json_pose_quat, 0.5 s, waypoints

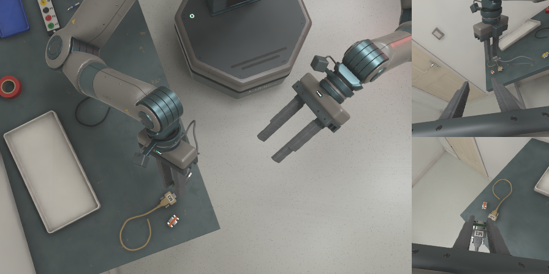R 608 -471 147, 52 -13 -84, -74 -57 -37, 30. L 603 -236 237, 34 -85 -40, -85 -10 -51, 56. Camera 667 -414 1161, -14 5 -99, 34 94 0
{"right": {"position": [0.608, -0.471, 0.147], "rotation": [0.069, -0.843, 0.459, -0.273], "gripper": 0.030}, "left": {"position": [0.603, -0.236, 0.237], "rotation": [0.159, 0.526, -0.652, 0.522], "gripper": 0.056}}

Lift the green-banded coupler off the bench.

{"right": {"position": [0.652, -0.431, 0.163], "rotation": [0.171, -0.655, 0.676, -0.291], "gripper": 0.000}, "left": {"position": [0.622, -0.341, 0.197], "rotation": [0.083, 0.515, -0.686, 0.507]}}
